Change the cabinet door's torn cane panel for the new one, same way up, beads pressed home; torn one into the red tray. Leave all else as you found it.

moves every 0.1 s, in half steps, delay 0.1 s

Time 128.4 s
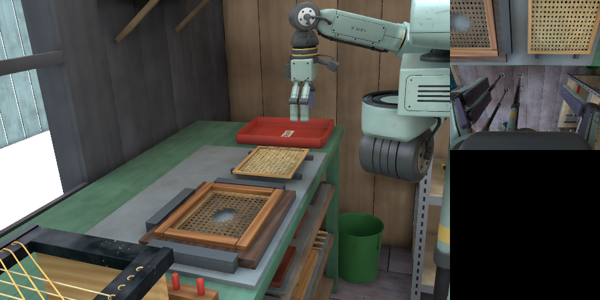C518 R550569519500600500539500592120e634538512

hold
B500498500
B499492500
B498484500
B497476500
B496471500
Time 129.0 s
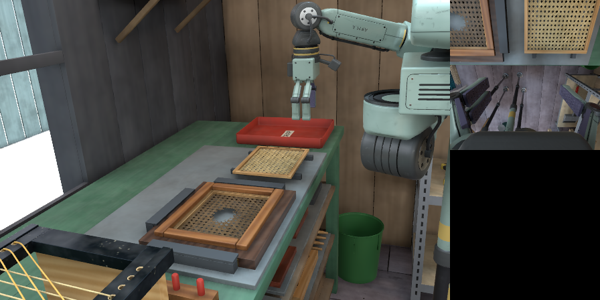C518 R552569523500600500539500592120e636538515

B495466500
B495464501
B495462501
B495463500
B496465500
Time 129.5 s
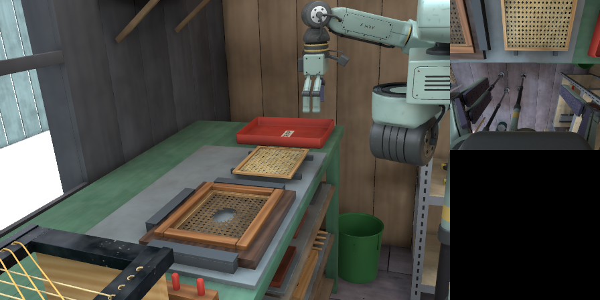C518 R562569540500600500539500592120e646538531

B496468500
B497474500
B498481500
B498489500
hold
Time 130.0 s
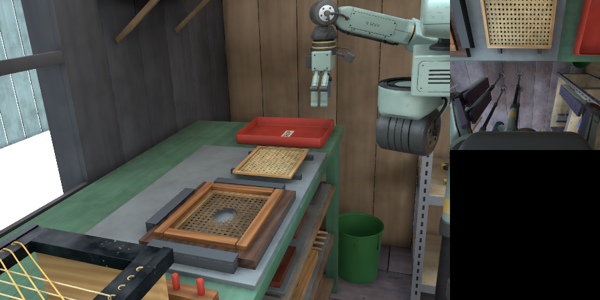C518 R569569552500600500539500592120e654539545

hold
hold
hold
hold
hold
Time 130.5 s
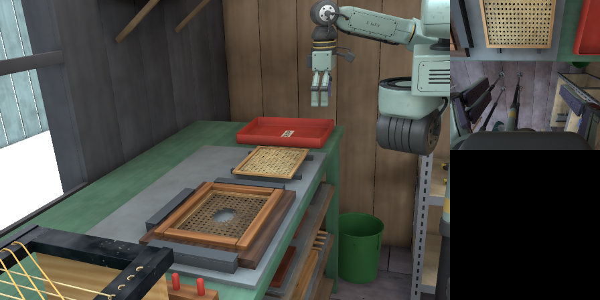C518 R569569552500600500539500592120e654538545

R497500499500500500460
R487504493500506500460
R473506483500512500460
R448512466500524500460e461482520
R425518451500534500460e434486539
R411522442500540500460e413492550
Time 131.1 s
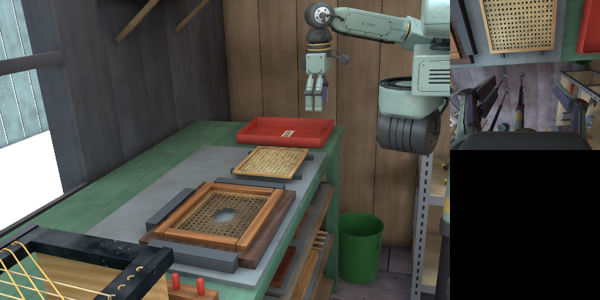C518 R563570548500600500548500588098e649536548

R405522439500542500460e397500553
R402522438500544500460e391494545
R402524438499544503461e389490533
R401524434499546503500e380498529
R402524436499546503500e377498519
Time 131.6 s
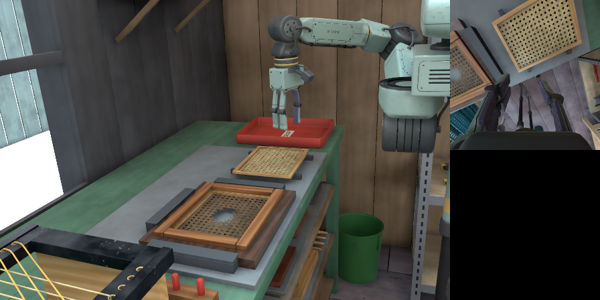C518 R538577532501600500578499562052e622533559

R402522438499544503500e378504512
R400522437501544502500e372512506
R401524439501544502500e376514495
R400524437499544503500e375524488
R402524436499546503500e382518478
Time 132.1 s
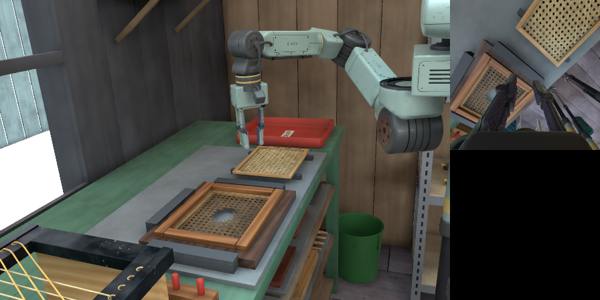C518 R511583514501600501597499525031e587534561

R402524438499544503500e391506464
R402522438501544502500e391520460
R400522437501544502500e395522453
R404524442499542503500
R414520448499540503500
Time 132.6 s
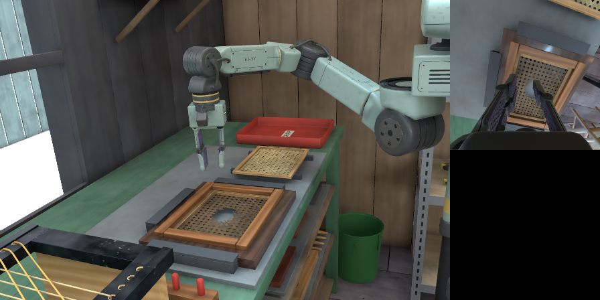C518 R487589499501600500599499487031e555539551

R439514462501528502500
R460510476501518502500
R480504492
R494500501499502503500
hold
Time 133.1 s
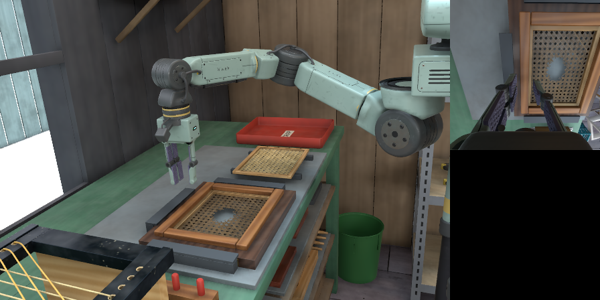C518 R470593487501600500592499461031e542539541

hold
R500514500
R502530499
R502550499
R501560497
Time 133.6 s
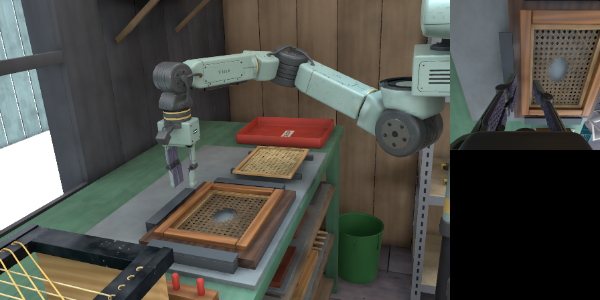C518 R470595488500600500592500461031e542541542

R500554500
R500542500
R500530500
R500522500
R500512500
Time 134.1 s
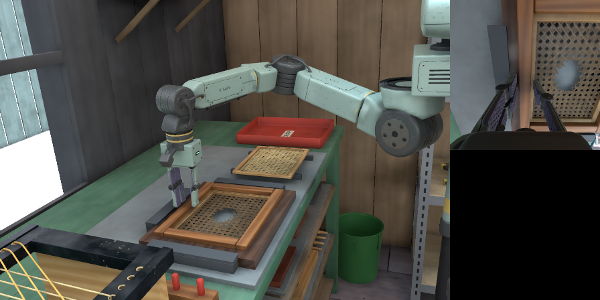C518 R470609487500600500592500461031e541546543

R500504500
hold
R500500500500500500469
hold
hold
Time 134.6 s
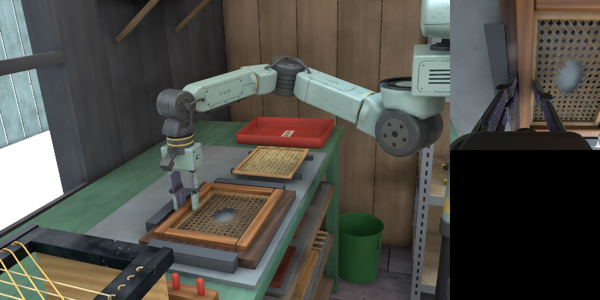C518 R470610487500600500592500461028e541547544

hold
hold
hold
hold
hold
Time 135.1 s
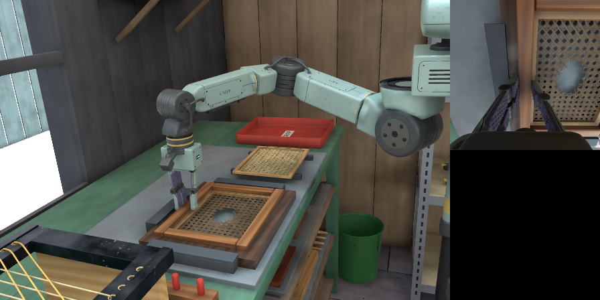C518 R470610487500600500592500461024e541547543

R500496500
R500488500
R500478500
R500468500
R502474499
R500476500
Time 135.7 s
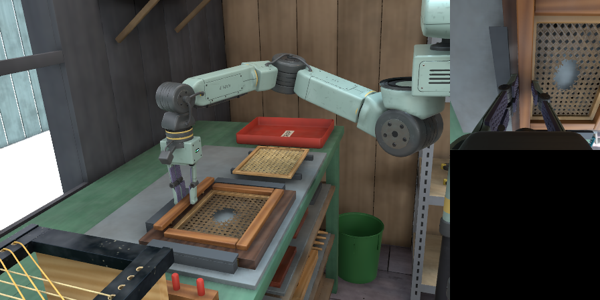C518 R470606487500600500592500461025e541545543

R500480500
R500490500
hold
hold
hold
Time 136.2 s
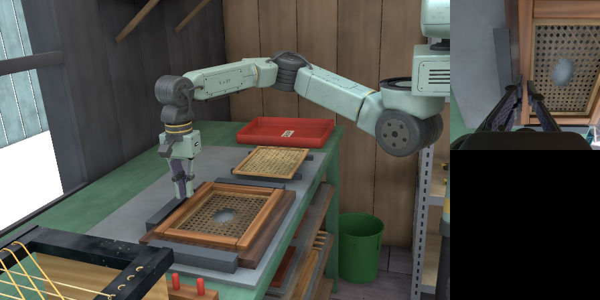C518 R470602487500600500592500461003e542544543

hold
R500500500500500500531
hold
hold
hold
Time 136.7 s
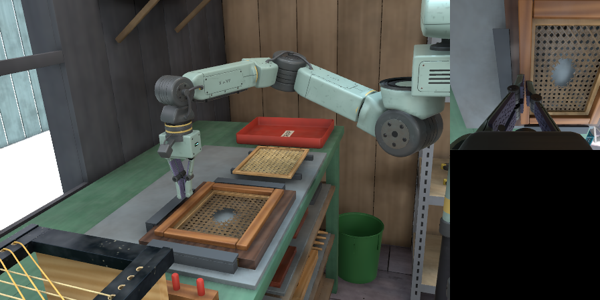C518 R470602487500600500592500461006e542544543

hold
hold
hold
hold
hold
R500508500
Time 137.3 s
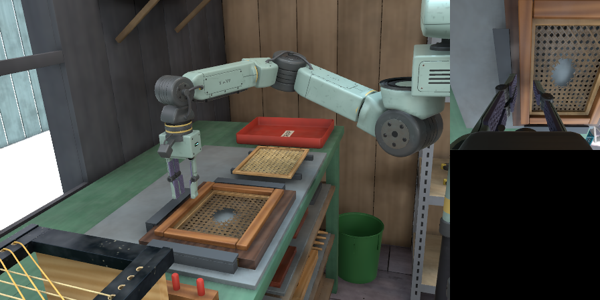C518 R470602487500600500592500461031e542544543

R500520500
R500526500
R500528500
R500524500
R500520500
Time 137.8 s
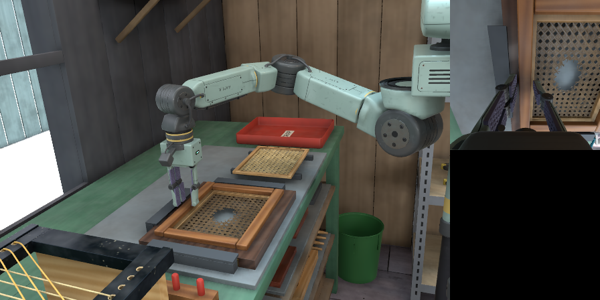C518 R470608487500600500592500461031e541546543

R501514502
hold
R500500500
R499500498500500500469
hold
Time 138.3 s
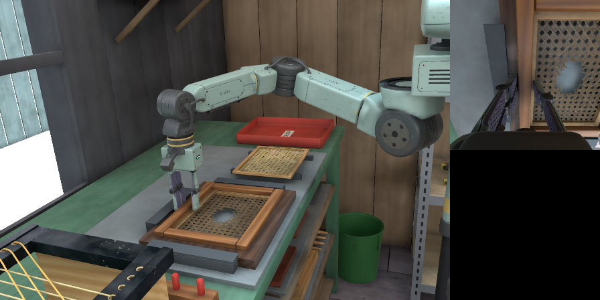C518 R470610487500600500592500461031e541547544

R500500500
hold
hold
hold
hold
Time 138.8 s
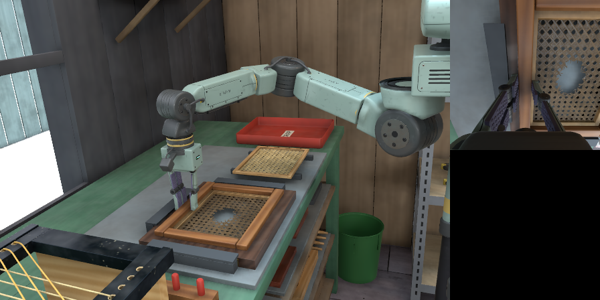C518 R470611487500600500592500461024e541547543

R500492500
R500486500
R500478500
R501474502
R501472502
